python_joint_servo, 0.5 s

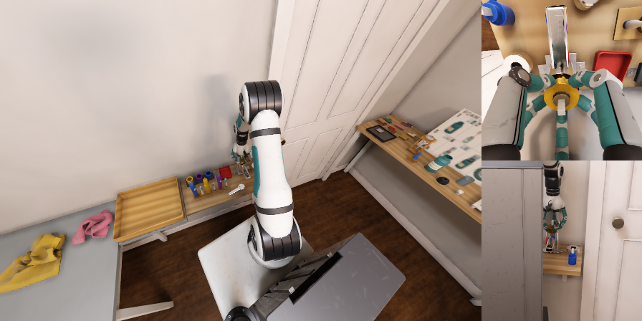R joints 22 40 104 0 36 -44, 551 -198 119, 0 0 -100, 93 37 0, 43, tips 0 -29 145, 27 -9 145, 17 23 145, -17 24 145, -29 -9 146. Torso joints 759. Camera 7 145 900, 53 -33 -78, -53 -85 0
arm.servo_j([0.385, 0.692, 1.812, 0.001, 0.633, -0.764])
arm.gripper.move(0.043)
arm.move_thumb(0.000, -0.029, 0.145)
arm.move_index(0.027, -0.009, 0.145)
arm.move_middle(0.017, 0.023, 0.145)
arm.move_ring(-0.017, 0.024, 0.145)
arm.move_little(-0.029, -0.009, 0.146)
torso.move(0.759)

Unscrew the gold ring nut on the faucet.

arm.servo_j([0.385, 0.694, 1.804, 0.003, 0.644, -1.811])
arm.gripper.move(0.028)
arm.move_thumb(0.000, -0.001, 0.128)
arm.move_index(-0.011, 0.003, 0.118)
arm.move_middle(-0.006, -0.008, 0.119)
arm.move_ring(0.006, -0.008, 0.118)
arm.move_little(0.012, 0.003, 0.116)
